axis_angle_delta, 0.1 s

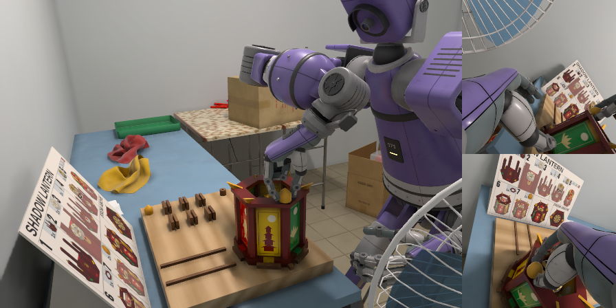R 443 114 193, 0 0 -100, 85 -53 0, 6, tips 6 32 125, 23 62 125, 7 45 70, -10 43 61. L 340 229 113, 56 -82 -7, -81 -57 11, 70, tips 15 -4 124, 21 -89 126, 4 -89 125, -12 -90 122. Base. Camera 751 644 486, -33 -89 -32, -93 37 -5

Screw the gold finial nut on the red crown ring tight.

right position: -0.1 0.0 0.0; gripper: 0.0; thumb: 1.1 0.8 -0.2; index: -0.5 -0.8 -0.3; middle: 0.0 0.0 0.0; ring: 0.0 0.0 0.0
left position: 0.0 0.0 0.0; gripper: 7.0; thumb: 0.0 0.0 0.0; index: 0.0 0.1 0.0; middle: 0.0 0.0 0.0; ring: 0.0 0.0 0.0
base: 0.0 0.0 0.0
